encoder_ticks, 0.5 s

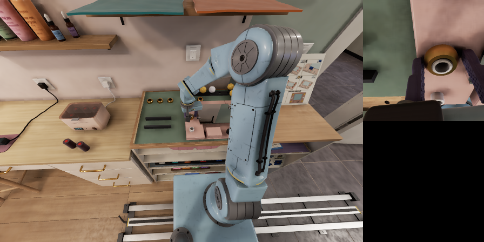R joints 0 24 23 118 -26 47 9, 464 133 50, 0 1 -100, 17 -99 -1, 46. Torso joints 436. Base. Camera 15 181 577, 62 -3 -79, -4 -100 0
2053,2319,2312,3393,1754,2583,2152,46,436,0,0,2048

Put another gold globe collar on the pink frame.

2097,2327,2309,3265,1736,2723,2029,53,436,0,0,2048
